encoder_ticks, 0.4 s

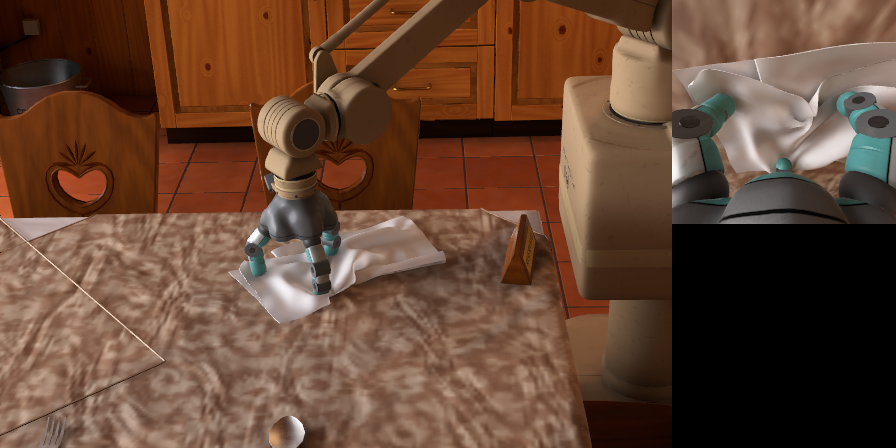R joints -38 67 116 0 90 -140, 607 457 790, 0 0 -100, -100 3 0, 111, tips 0 -64 119, 59 34 119, -57 33 120. Torso joints 12. Camera 424 1849 1603, 8 -88 -47, -100 -7 -5
1612,2805,3364,2049,3074,459,111,0,-64,119,59,34,119,-57,33,120,12

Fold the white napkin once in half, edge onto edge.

1611,2806,3367,2047,3072,461,124,0,-69,120,64,37,119,-66,38,118,12
